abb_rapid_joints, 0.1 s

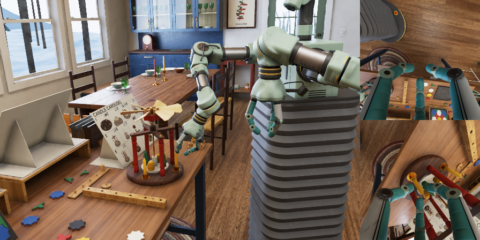R joints 96 -1 -128 97 -140 78 -74, 530 4 132, 47 -13 -87, 83 -25 49, 31, tips 0 -23 147, 21 12 147, -20 11 147. L joints 108 86 -86 122 -129 136 92, 326 443 360, 1 0 -100, -27 96 -1, 30, tips 0 23 147, 20 -11 146, -20 -11 147. Torso joints 485. Base. Camera 646 1294 672, -8 -95 -30, -99 10 -3
T_ROB_R: MoveAbsJ [96.2,-0.8,-128.0,97.5,-140.4,78.1,-73.7], vmax, fine, tool0;
T_ROB_R: g_MoveTo 31.0;
T_ROB_R: Set_thumb [0.0,-23.3,146.8];
T_ROB_R: Set_index [20.6,11.9,147.0];
T_ROB_R: Set_middle [-20.4,11.3,147.0];
T_ROB_L: MoveAbsJ [107.8,86.0,-86.3,121.6,-128.7,136.0,92.1], vmax, fine, tool0;
T_ROB_L: g_MoveTo 30.3;
T_ROB_L: Set_thumb [0.0,23.1,146.5];
T_ROB_L: Set_index [20.3,-11.1,146.3];
T_ROB_L: Set_middle [-20.3,-11.3,146.7];
Set_torso [484.6];
Set_base [0.0,0.0,0.0];

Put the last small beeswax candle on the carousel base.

T_ROB_R: MoveAbsJ [98.1,-6.0,-125.2,93.9,-135.7,80.3,-76.1], vmax, fine, tool0;
T_ROB_R: g_MoveTo 30.3;
T_ROB_R: Set_thumb [0.0,-22.8,146.8];
T_ROB_R: Set_index [20.2,12.0,147.0];
T_ROB_R: Set_middle [-21.1,11.7,147.0];
T_ROB_L: MoveAbsJ [107.7,86.0,-86.3,121.5,-128.7,136.0,92.0], vmax, fine, tool0;
T_ROB_L: g_MoveTo 30.5;
T_ROB_L: Set_thumb [0.0,23.9,146.5];
T_ROB_L: Set_index [20.9,-11.6,147.1];
T_ROB_L: Set_middle [-20.3,-11.4,146.6];
Set_base [0.0,-0.1,0.0];
